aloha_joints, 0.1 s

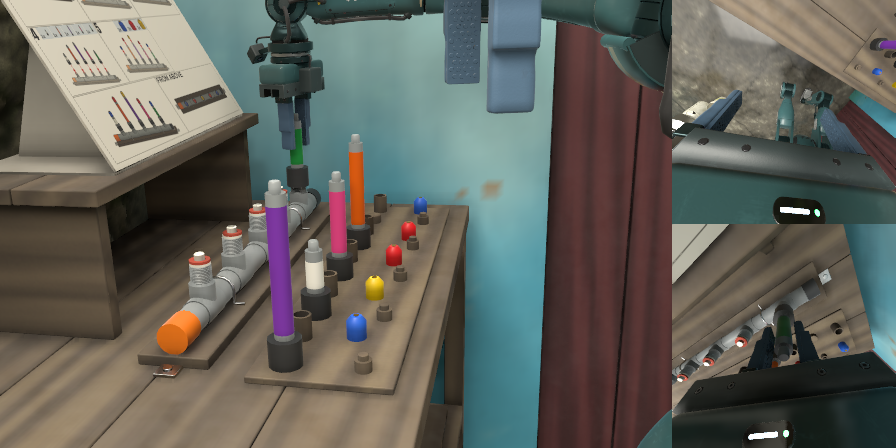R joints 103 63 -109 57 -81 88 -153, 501 -550 146, 0 0 -100, -55 -83 0, 29. L joints 128 54 -98 112 -60 103 -120, 368 224 321, 0 0 -100, 0 -100 0, 110. Torso joints 358. Base. Camera 453 629 365, -1 -96 -29, -100 2 -4
[2.240, 0.941, -1.713, 1.961, -1.053, 1.789, -2.091, 1.00, 1.806, 1.097, -1.899, 1.002, -1.414, 1.531, -2.671, 0.26, 0.358, 0.000, 0.000, 0.000]

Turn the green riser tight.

[2.240, 0.941, -1.713, 1.961, -1.053, 1.789, -2.092, 1.00, 1.799, 1.099, -1.887, 1.004, -1.420, 1.534, -2.815, 0.00, 0.358, 0.000, 0.000, 0.000]
